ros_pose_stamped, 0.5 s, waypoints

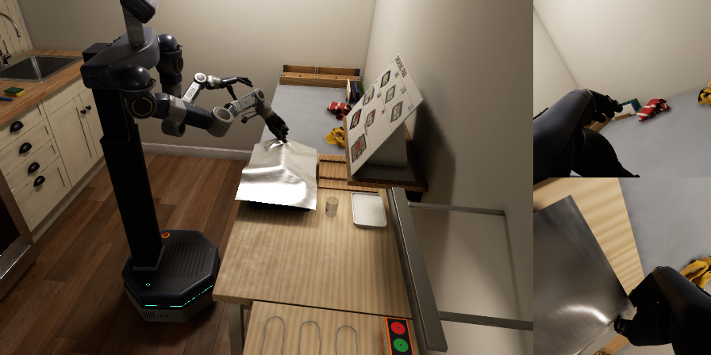R 602 85 103, 58 -69 -44, 24 66 -71, 0, tips 10 43 124, 17 51 125, 6 45 63, -10 43 56, -22 42 51. L 384 472 176, 68 8 -73, -67 -34 -66, 96, tips 15 9 124, 21 -103 125, 4 -104 125, -12 -104 122, -27 -102 104. Base. Camera 558 -1430 961, -2 82 -57, 100 3 1
right_pose: {position: {x: 0.6025, y: 0.0850, z: 0.1028}, orientation: {x: -0.018, y: 0.848, z: -0.413, w: 0.330}}
right_gripper: {position: 0.0000}
right_thumb: {thumb_x: 0.0099, thumb_y: 0.0425, thumb_z: 0.1240}
right_index: {index_x: 0.0166, index_y: 0.0513, index_z: 0.1255}
right_middle: {middle_x: 0.0063, middle_y: 0.0451, middle_z: 0.0626}
right_ring: {ring_x: -0.0097, ring_y: 0.0427, ring_z: 0.0559}
right_little: {little_x: -0.0217, little_y: 0.0418, little_z: 0.0512}
left_pose: {position: {x: 0.3844, y: 0.4715, z: 0.1756}, orientation: {x: -0.770, y: 0.523, z: -0.277, w: 0.239}}
left_gripper: {position: 0.0960}
left_thumb: {thumb_x: 0.0148, thumb_y: 0.0093, thumb_z: 0.1238}
left_index: {index_x: 0.0212, index_y: -0.1030, index_z: 0.1250}
left_middle: {middle_x: 0.0039, middle_y: -0.1035, middle_z: 0.1254}
left_ring: {ring_x: -0.0125, ring_y: -0.1035, ring_z: 0.1218}
left_little: {little_x: -0.0275, little_y: -0.1016, little_z: 0.1038}
base: {forward: 0.0000, left: 0.0000, turn_left: 0.000}

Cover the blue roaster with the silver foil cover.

right_pose: {position: {x: 0.6053, y: 0.0848, z: 0.1034}, orientation: {x: -0.031, y: 0.847, z: -0.406, w: 0.340}}
right_gripper: {position: 0.0003}
right_thumb: {thumb_x: 0.0166, thumb_y: 0.0549, thumb_z: 0.1197}
right_index: {index_x: 0.0193, index_y: 0.0386, index_z: 0.1202}
right_middle: {middle_x: 0.0063, middle_y: 0.0448, middle_z: 0.0633}
right_ring: {ring_x: -0.0098, ring_y: 0.0429, ring_z: 0.0557}
right_little: {little_x: -0.0211, little_y: 0.0417, little_z: 0.0509}
left_pose: {position: {x: 0.3843, y: 0.4716, z: 0.1756}, orientation: {x: -0.769, y: 0.523, z: -0.277, w: 0.239}}
left_thumb: {thumb_x: 0.0149, thumb_y: 0.0085, thumb_z: 0.1239}
left_index: {index_x: 0.0211, index_y: -0.1022, index_z: 0.1255}
left_middle: {middle_x: 0.0039, middle_y: -0.1038, middle_z: 0.1247}
left_ring: {ring_x: -0.0124, ring_y: -0.1035, ring_z: 0.1219}
left_little: {little_x: -0.0279, little_y: -0.1027, little_z: 0.1032}
